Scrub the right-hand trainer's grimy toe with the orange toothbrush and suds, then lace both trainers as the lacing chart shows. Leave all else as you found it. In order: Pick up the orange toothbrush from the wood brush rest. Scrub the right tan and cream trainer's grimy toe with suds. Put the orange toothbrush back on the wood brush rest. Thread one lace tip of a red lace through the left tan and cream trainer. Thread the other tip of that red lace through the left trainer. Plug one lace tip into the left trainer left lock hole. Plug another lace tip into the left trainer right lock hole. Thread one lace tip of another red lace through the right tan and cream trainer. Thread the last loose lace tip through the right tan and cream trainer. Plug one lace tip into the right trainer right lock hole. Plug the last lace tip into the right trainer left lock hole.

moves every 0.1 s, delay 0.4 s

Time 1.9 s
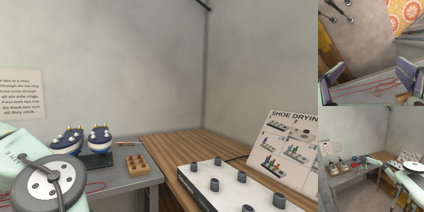C507 R379561302500600500400500501120e460541299 E501507

hold
R500498500
R500494500e500495500
R500489500e500488501
R500484500e501483501
R500480500e500480500
R500475500e499477498
R500472500e498476496
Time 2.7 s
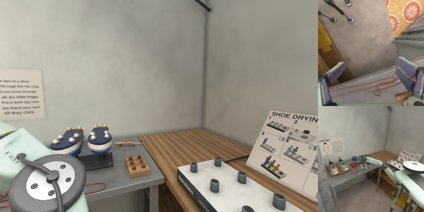C507 R379560302500600500400500501120e459542299 E501507

R500477500e499479498
R500480500e500480500
R500481500e500480501
R500478500e500479500
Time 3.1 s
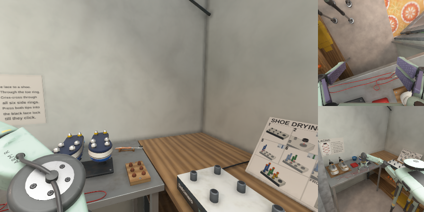C507 R379560302500600500400500501120e459542299 E501507

R500480500e500479500
R500480500e500479500
R500481500e500480501
R500480500e500480500
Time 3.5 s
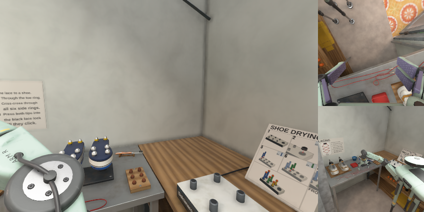C507 R379559302500600500400500501120e459542298 E501507

R500481500e500480500
R500480500e500480500
R500480500e500480500
R500480500e500480500
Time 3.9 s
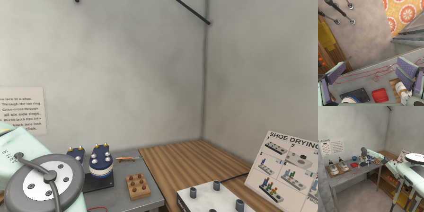C507 R379559302500600500400500501120e459542298 E501507

R500481500e500481500
R500481500e500481500
R500481500e500481500
R500482500e500481501
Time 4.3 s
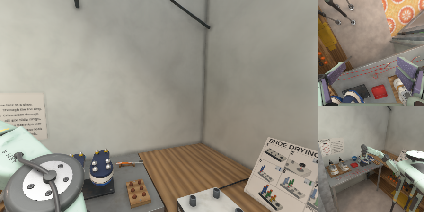C507 R379559302500600500400500501120e459541298 E501507

R500484500e501481502
R500488500e502483504
R500493500e501490503
hold
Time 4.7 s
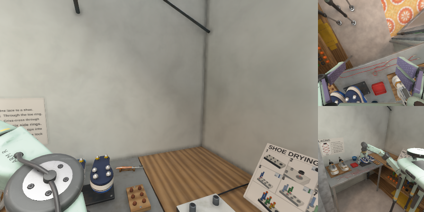C507 R379559302500600500400500501120e459541298 E501507

hold
hold
hold
R500499500
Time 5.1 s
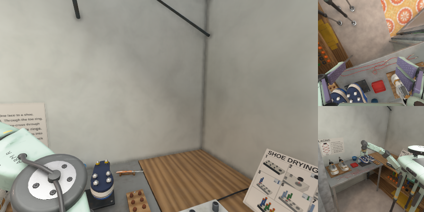C507 R379561302500600500400500501120e460541300 E501507

E501507
E504529
E509562
E513591
E515606
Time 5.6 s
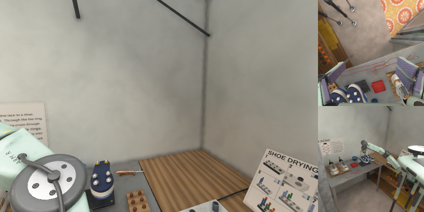C507 R379561302500600500400500501120e460541299 E501507

E514601
E511574
hold
hold
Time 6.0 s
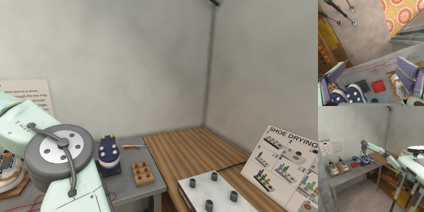C519 R382555306500600500400500504120e462536301 E503518

hold
hold
hold
hold
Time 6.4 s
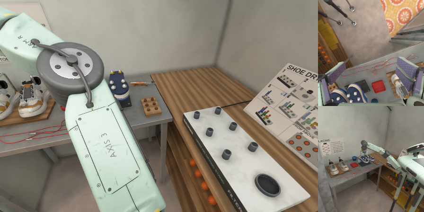C539 R386546316500600500400500510120e466526306 E506539

hold
R493519477488500504460
R488536453476501507460
R493536440468502507460
R501525433465504505460
R511512430463506501460
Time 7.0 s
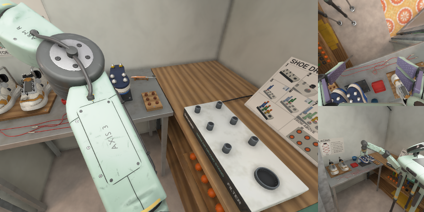C541 R387545316500600500401500510120e466526306 E506540

R519500433462506497460e519541524
R525490438462506494460
R529483442463506490460
R531476450464505487466
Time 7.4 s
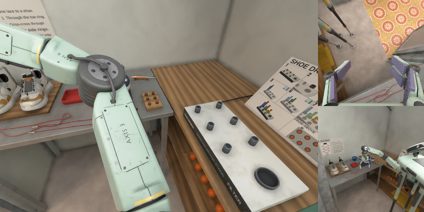C541 R384559292490591460401496515097e472541319 E506540

R532472456465505484500
R527468468467506481500
R518464482469509480500e522525507
R502458503471514480500e526515506
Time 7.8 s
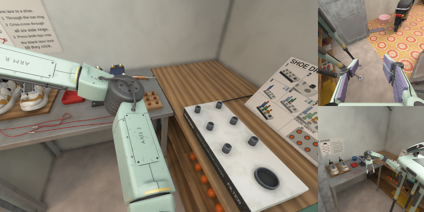C541 R394556266490560421403514522061e480557328 E506540

R489453523474519480500
R483451536475520480500
R484453541474519481500
R485455547472519481500
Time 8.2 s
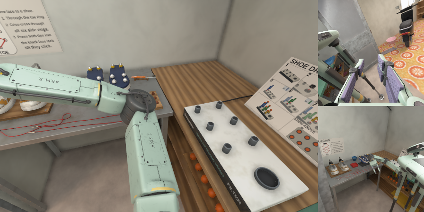C541 R404543252491519402414547518036e489571332 E506540

R487457551471518482500
R490459556470517482500
R493463559469516483500e531492498
R496468563468515485500e532494497
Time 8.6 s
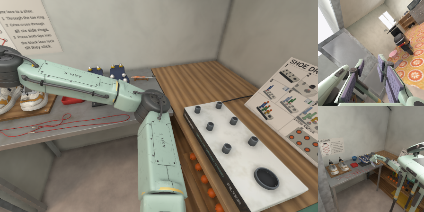C541 R399523264465490407436575516036e500571333 E506540

R499472565468515486500
R503475568466514487500
R507479569466513489500
R511485570466512490500
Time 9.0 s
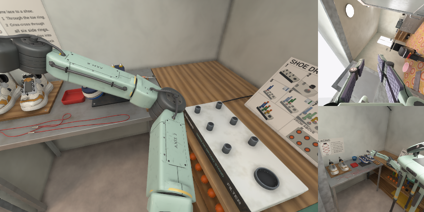C541 R394506287439467428460591492036e512569333 E506540

R515489570465512491500
R519494569465512493500
R523499568466512494500
R528504567465512496500
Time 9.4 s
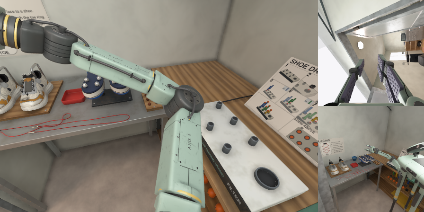C541 R395495316420454462472585455036e524566331 E506540

R532508565464513497500
R535513562464513498500
R539517559465513499500
R543521554465513501500
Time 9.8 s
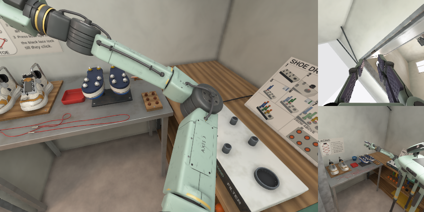C541 R402492342412453496471561426036e536562327 E506540

R546525549465513502500
R549529544465514503500
R551530538466515504500
R552532531466515504500e520496485
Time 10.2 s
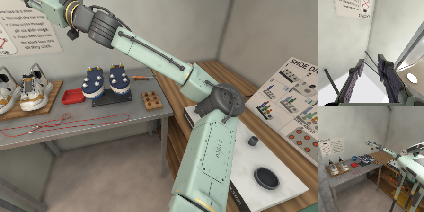C541 R418497372414467538456513411036e547558321 E506540

R553535525467515505500e520492483
R556536518467516506500e520493482
R558538513467518506500e519494482
R557537505468518506500e517492482
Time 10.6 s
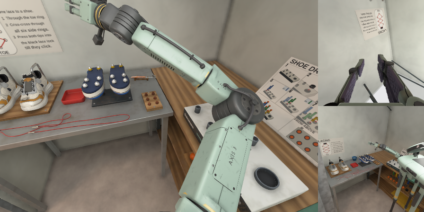C541 R439509391426490566440467427036e556559316 E506540

R558538499468519507500e517492481
R558537492469520507500e517492480
R557535487470521506500e516491479
R557534480471522506500e515490478
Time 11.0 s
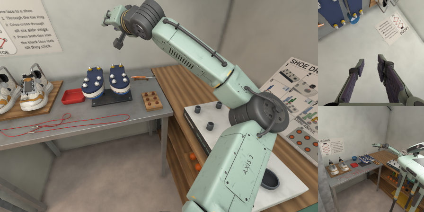C541 R463525400442520579432435467036e565557309 E506540

R557533474471523506500e514489477
R555530468471524506500e513488476
R553528463472525505500e512488476
R551525458472525505500e511487475
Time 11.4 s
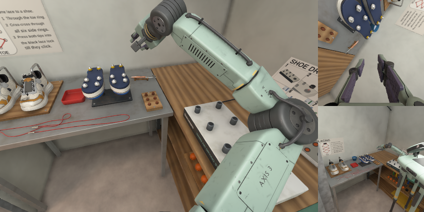C541 R488541397461551577438424519036e572554300 E506540

R549521454473525504500e510487474
R548518448473527503500e509486473
R545514444473527502500e508485471
R541509441473527501500e506484471
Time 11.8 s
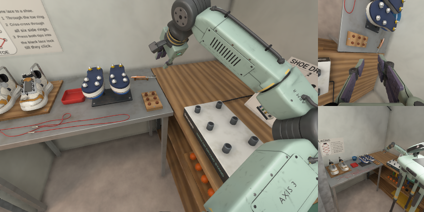C541 R512554383480577560461437567036e579550289 E506540

R536505443475526500500e504485473
R522502464484516500500e502490483
R507501488
R500501500498501500500
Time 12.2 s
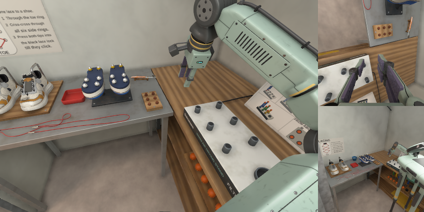C541 R532562361492594532496468595036e584545277 E506540

hold
hold
hold
B504502501
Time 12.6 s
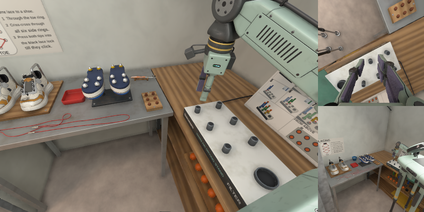C540 R542563345497599511520490597036e585542269 E506540

B512506504
B522511507
B530516510
B538520513
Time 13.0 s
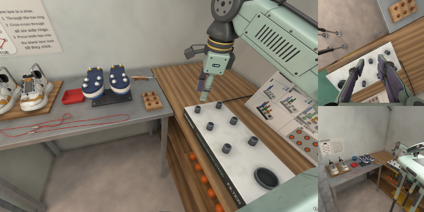C541 R542564346497599510521491597036e585541269 E506540

B544523515
B550526516
B554529518
B558531519
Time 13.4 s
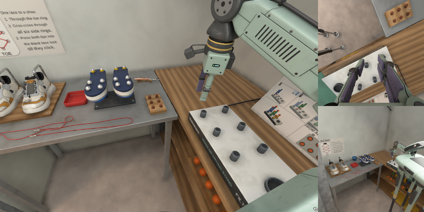C540 R542563346497599510520491597036e585541269 E506540

B560532520
B562532520
B560532520
B558531520
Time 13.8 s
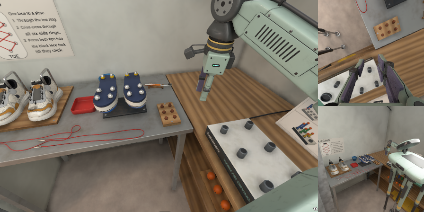C541 R542564346497599510520491597036e583541273 E506540

B555529519
B552527517
B548525516
B542522514
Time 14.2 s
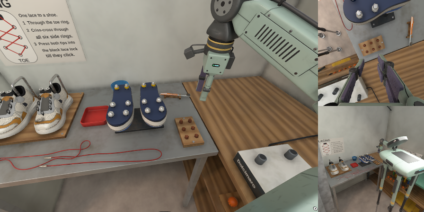C541 R542564346497599510520491597036e585541269 E506540

B535518512
B526513508
B517509505
B509505503
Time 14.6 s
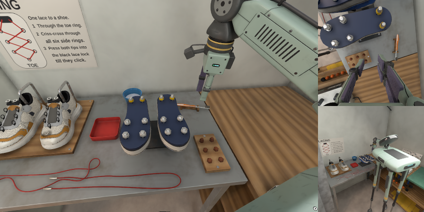C541 R542564346497599510520491597036e585541269 E506540

hold
hold
hold
hold
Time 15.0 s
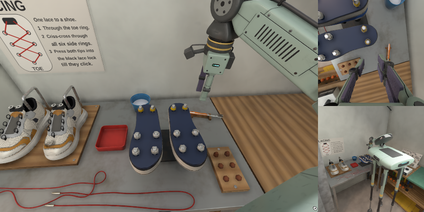C541 R542564346497599510520491597036e584541270 E506540

R501503503
R507518514503500499500
R513535526506501497500
R516543532508501497500
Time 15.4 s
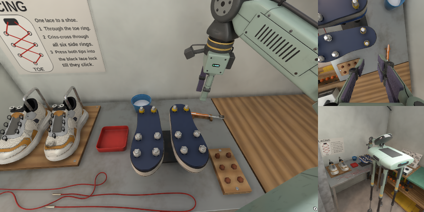C540 R542564346497599510520491597036e585541269 E506540

R516543533508501497500e507523503
R516544533508501497500e505521504
R516544534509501496500
R516545534509500496500
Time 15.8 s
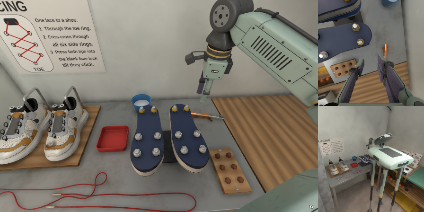C540 R544569350498599513520488597036e586546271 E506540

R515544532508500497500
R511543522506501498500e503522503
R506539511e503519500
R502524503502500499500e503512497
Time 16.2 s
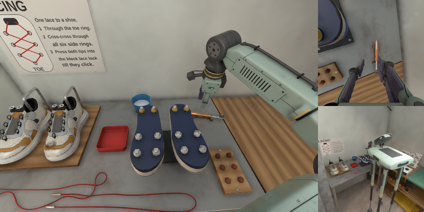C541 R551588364503597523521477595036e588555273 E506540

R500508501
hold
hold
R499508502500499500490
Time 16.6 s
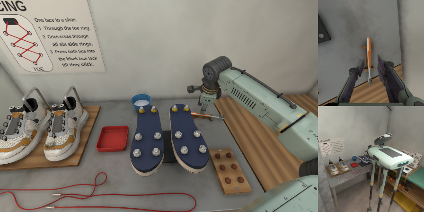C541 R556608375507594532521467592036e590565275 E506540

R498515504501498500500
R499516505
R500513504
R501512504
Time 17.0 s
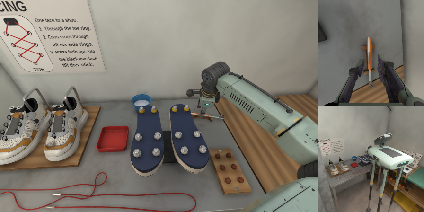C541 R556611375508594533521466592036e590567274 E506540

R501511504500500500474
R500507502
Re500496499
R500500500
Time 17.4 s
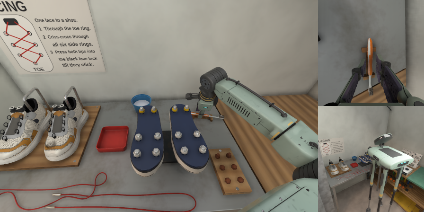C541 R556616377507594534519465592026e590571275 E506540

hold
hold
hold
hold
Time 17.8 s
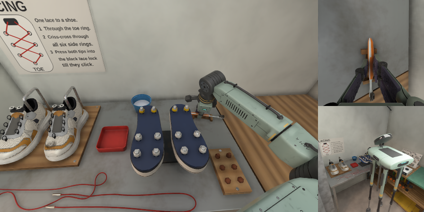C541 R556619378507594534519465592013e590571276 E506540

R500499500493500501500
R500499501486500503500
R500499502482500504500
R501499501481500504500
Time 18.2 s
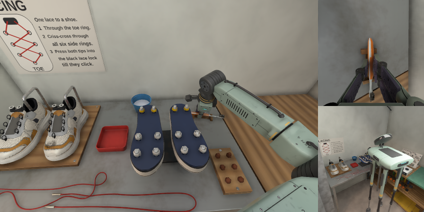C541 R556619378507594534519465592012e590570276 E506540

R500499500481500503500
R500499501480500503500
R500500501480500504500
R500501501480500504500e472492534
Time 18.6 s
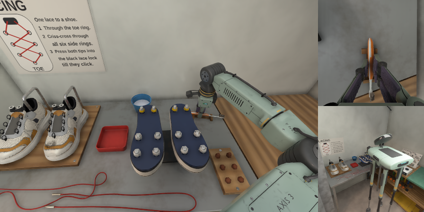C541 R556619379503598517520482596012e586569284 E506540

R500502500482500503500e471487532
R500501501485500502514
R500501501491500501500e482497516
hold
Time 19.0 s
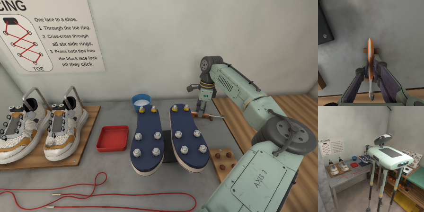C541 R556619379496599484520516597012e577567298 E506540

hold
R500500500502500500500
R500501500512500497500
R501500499523500495500
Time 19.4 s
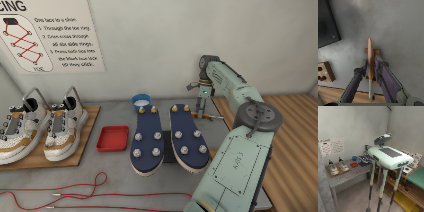C541 R556620379493594466519535592023e566565309 E506540

R501499498529500494500
R500499498530500495500e536493447
R499500499529500495500
R499499499527500495474
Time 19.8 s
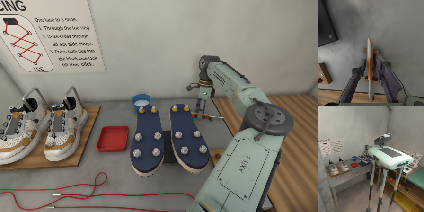C541 R556620379496597477520523595026e569563306 E506540

R499499499518500497500
hold
hold
hold
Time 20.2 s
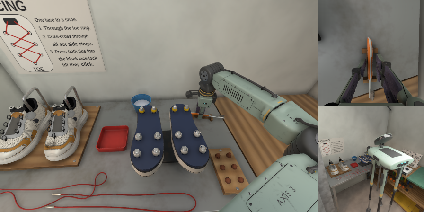C541 R556620378505598520520479596026e585560284 E506540

hold
hold
hold
hold
